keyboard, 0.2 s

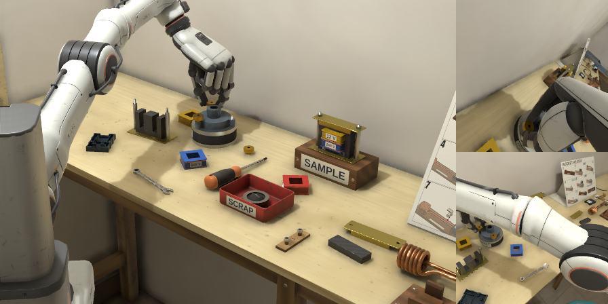R -36 713 1783, 0 100 1, 92 1 -39, 9, tips 21 45 176, 22 86 178, 10 64 89, -15 61 80, -31 60 72. Base. Camera 799, 0 43 90, 100 -1 0

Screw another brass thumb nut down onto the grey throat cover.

> q3 x9 thumb -2 -8 1 index -1 7 1
